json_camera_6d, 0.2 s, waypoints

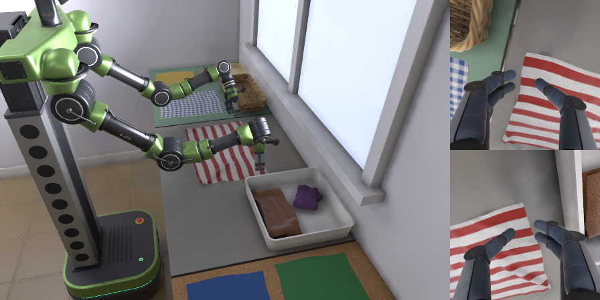R 146 59 1442, 8 79 60, 1 60 -80, 30, tips 0 -24 145, 12 23 147, -12 23 146. L 43 -196 1785, 8 78 62, 44 53 -73, 30, tips 0 24 145, 12 -23 146, -12 -23 146. Base. Camera 975, -1 -80 -60
{"right": {"position": [0.146, 0.059, 1.442], "rotation": [0.996, -0.073, -0.044, 0.009, 0.603, -0.797], "gripper": 0.030, "thumb": [0.000, -0.024, 0.145], "index": [0.012, 0.023, 0.147], "middle": [-0.012, 0.023, 0.146]}, "left": {"position": [0.043, -0.196, 1.785], "rotation": [0.894, -0.333, 0.300, 0.440, 0.528, -0.726], "gripper": 0.030, "thumb": [0.000, 0.024, 0.145], "index": [0.012, -0.023, 0.146], "middle": [-0.012, -0.023, 0.146]}, "base": [0.000, 0.000, 0.000]}

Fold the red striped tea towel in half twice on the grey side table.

{"right": {"position": [0.173, 0.065, 1.457], "rotation": [0.995, -0.084, -0.048, 0.013, 0.611, -0.791], "gripper": 0.031, "thumb": [0.000, -0.024, 0.145], "index": [0.012, 0.023, 0.147], "middle": [-0.012, 0.023, 0.147]}, "left": {"position": [0.070, -0.191, 1.800], "rotation": [0.908, -0.319, 0.272, 0.408, 0.529, -0.744], "gripper": 0.030, "thumb": [0.000, 0.024, 0.145], "index": [0.012, -0.023, 0.146], "middle": [-0.012, -0.023, 0.147]}, "base": [0.000, 0.001, 0.000]}
